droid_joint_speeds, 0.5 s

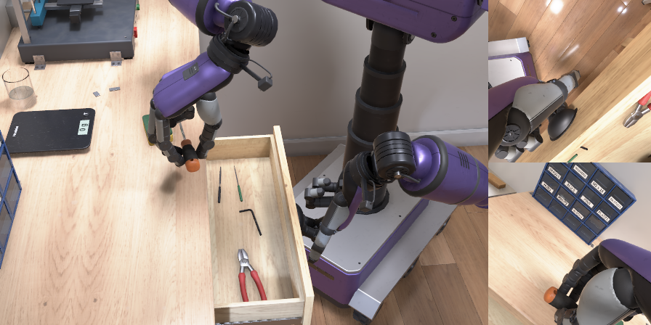R joints 102 16 -95 97 64 -104 117, 787 -85 982, 0 0 -100, 78 -63 0, 25, tips 26 54 218, 42 105 219, 11 105 219, -18 75 98, -39 73 89. L joints 18 23 -24 122 51 -90 167, 640 86 780, 44 -85 -30, 29 -18 94, 0, tips 113 -168 139, 40 -120 173, 9 -123 182, -18 -76 113, -41 -65 95. Torso joints 415. Camera 1478 670 1886, -56 -48 -68, -64 76 0

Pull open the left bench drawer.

[0.00, 0.00, 0.00, 0.00, 0.00, 0.00, 0.00, 0.94, 0.000, 0.000, 0.000, 0.000, 0.000, 0.000, 0.000, 0.000, 0.000, 0.000, 0.000, 0.000, 0.000, 0.000, 0.000, -0.30, 0.24, 0.21, 0.27, 0.14, 0.05, -0.04, 1.00, 0.000, 0.000, 0.000, 0.000, 0.000, 0.000, 0.000, 0.000, 0.000, 0.000, 0.000, 0.000, 0.000, 0.000, 0.000, 0.001]
